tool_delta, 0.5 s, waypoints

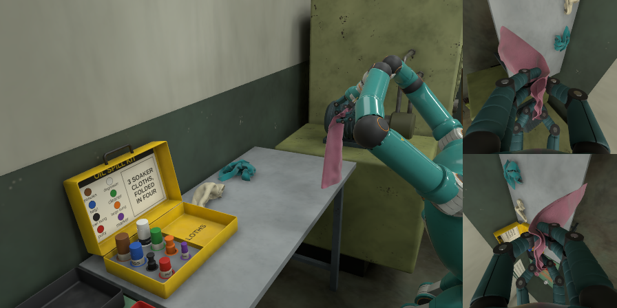R 440 403 1414, -64 76 10, 67 61 -42, 0, tips 0 -6 145, 12 4 147, -12 3 147. L 389 400 1338, -39 77 51, -67 -62 41, 0, tips 0 7 145, 12 -6 148, -12 -5 147. Base. Camera 1643, -2 37 93, 100 6 0

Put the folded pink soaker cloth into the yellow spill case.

R500499501500500500500t500532478i500474485m500472483 L501501501500500500501t500467478i500529482m500527484 B547580500
